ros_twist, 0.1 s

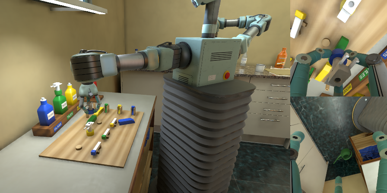R 306 -388 312, 0 0 -100, 0 100 0, 142, tips 0 -82 147, 71 41 147, -71 41 147. L 276 530 95, 1 0 -100, -41 91 0, 30, tips 0 21 146, 21 -12 146, -20 -12 146. Base. Camera -569 703 494, 80 -48 -36, -51 -86 2

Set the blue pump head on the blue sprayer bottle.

right_twist: {linear: {x: 0.003, y: 0.004, z: 0.000}, angular: {x: 0.00, y: 0.00, z: 0.00}}
right_gripper: {position: 0.142}
right_thumb: {thumb_x: 0.000, thumb_y: 0.000, thumb_z: 0.000}
right_index: {index_x: 0.000, index_y: 0.000, index_z: 0.000}
right_middle: {middle_x: 0.000, middle_y: 0.000, middle_z: 0.000}
left_twist: {linear: {x: 0.058, y: 0.228, z: 0.172}, angular: {x: 0.05, y: -0.03, z: 0.34}}
left_gripper: {position: 0.015}
left_thumb: {thumb_x: 0.000, thumb_y: 0.000, thumb_z: 0.000}
left_index: {index_x: 0.000, index_y: 0.000, index_z: 0.000}
left_middle: {middle_x: 0.000, middle_y: 0.000, middle_z: 0.000}
cmd_vel: {linear: {x: 0.000, y: 0.000}, angular: {z: 0.00}}
